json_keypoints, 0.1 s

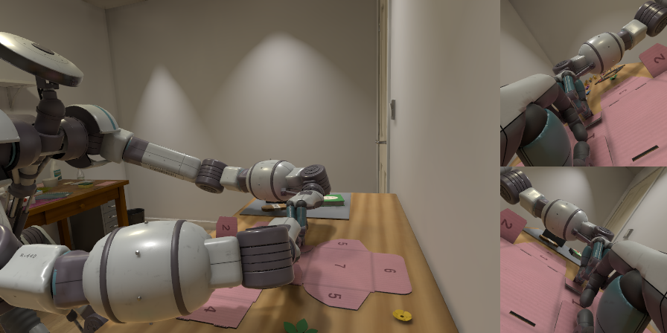R 886 -81 24, 2 56 -83, 2 83 56, 0, tips 24 39 131, 29 63 133, 9 54 83. L 888 11 24, -1 -56 -83, 2 83 -56, 0, tips 24 -40 131, 29 -61 133, 9 -54 82. Base. Camera 1033 -727 351, -32 93 -16, 95 32 -6
{"right": {"points": [884.1, -148.6, 123.5, 886.3, -89.3, 18.8, 886.7, -72.7, 30.0], "thumb": [24.1, 38.6, 131.4], "index": [28.8, 62.9, 132.9], "middle": [8.9, 54.5, 83.1]}, "left": {"points": [888.8, 78.6, 123.2, 887.9, 19.2, 18.5, 887.5, 2.7, 29.8], "thumb": [24.4, -40.0, 131.0], "index": [28.7, -60.9, 132.6], "middle": [9.0, -54.0, 82.3]}, "base": [0.0, 0.0, 0.000]}

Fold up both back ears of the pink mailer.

{"right": {"points": [884.9, -151.6, 130.6, 887.1, -92.3, 25.8, 887.5, -75.7, 37.1], "thumb": [24.6, 39.0, 131.9], "index": [27.7, 65.9, 133.9], "middle": [8.9, 55.1, 83.5]}, "left": {"points": [890.0, 83.1, 129.5, 888.7, 23.4, 25.0, 888.4, 6.9, 36.3], "thumb": [24.4, -40.0, 132.5], "index": [28.2, -64.4, 133.6], "middle": [9.0, -54.6, 82.7]}, "base": [-0.1, 0.1, 0.000]}
